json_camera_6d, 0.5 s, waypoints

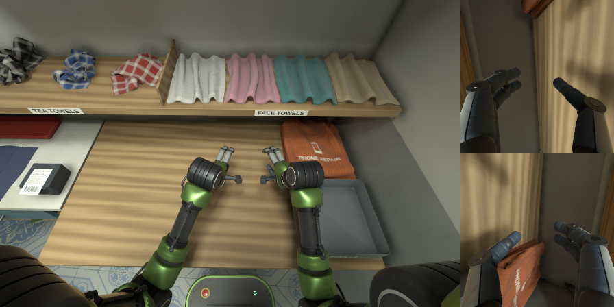R 143 23 780, -28 -43 86, -15 -87 -48, 52, tips 0 -35 145, 12 34 147, -12 34 146. L -10 22 781, 30 -42 86, -15 87 48, 52, tips 0 35 145, 12 -35 147, -12 -34 147. Base. Head 0 54. Camera 823, 0 -58 -81
{"right": {"position": [0.143, 0.023, 0.780], "rotation": [-0.948, 0.260, -0.182, -0.146, -0.867, -0.477], "gripper": 0.052, "thumb": [0.000, -0.035, 0.145], "index": [0.012, 0.034, 0.147], "middle": [-0.012, 0.034, 0.146]}, "left": {"position": [-0.010, 0.022, 0.781], "rotation": [0.943, 0.268, -0.195, -0.148, 0.867, 0.476], "gripper": 0.052, "thumb": [0.000, 0.035, 0.145], "index": [0.012, -0.035, 0.147], "middle": [-0.012, -0.034, 0.147]}, "base": [0.000, 0.000, 0.000], "head": [-0.001, 0.951]}

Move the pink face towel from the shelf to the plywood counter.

{"right": {"position": [0.143, -0.056, 0.671], "rotation": [-0.948, 0.260, -0.181, -0.146, -0.866, -0.478], "gripper": 0.052, "thumb": [0.000, -0.035, 0.145], "index": [0.012, 0.034, 0.147], "middle": [-0.012, 0.034, 0.147]}, "left": {"position": [-0.010, -0.057, 0.672], "rotation": [0.943, 0.268, -0.196, -0.148, 0.867, 0.476], "gripper": 0.052, "thumb": [0.000, 0.035, 0.145], "index": [0.012, -0.035, 0.147], "middle": [-0.012, -0.034, 0.147]}, "base": [0.000, 0.000, 0.000], "head": [0.000, 0.951]}
